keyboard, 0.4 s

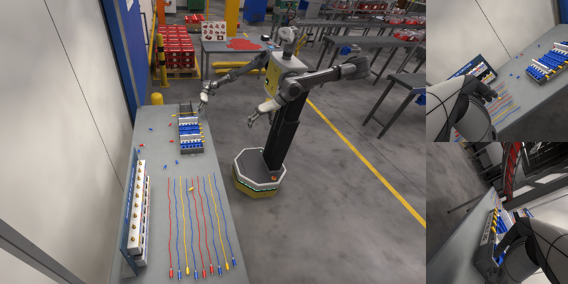R -59 985 1449, -44 84 -32, 17 -28 -95, 10, tips 16 32 134, 17 69 136, 7 47 80, -11 43 71. L 288 662 888, 0 100 0, 99 0 16, 104, tips 9 10 133, 25 -112 135, 6 -113 135, -11 -113 131. Base. Camera 1066, 4 68 74, 100 -5 0

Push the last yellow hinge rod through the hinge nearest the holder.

R> a28 f4 w26 k4 x1
